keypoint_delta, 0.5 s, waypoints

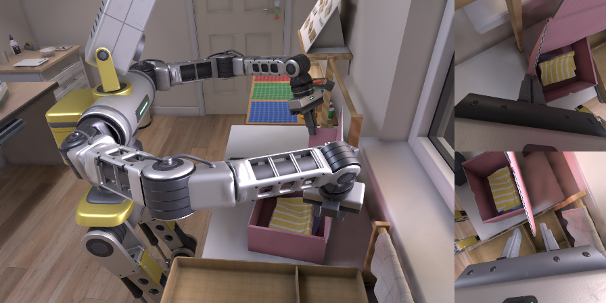R 198 538 542, 12 93 35, 93 2 -36, 39. L 240 536 908, 25 93 -27, -73 0 -68, 2. Base. Camera 810, -3 55 83, 100 6 0

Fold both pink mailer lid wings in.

R504499498502500497492500505 L500500500497500497503500503 B500500500
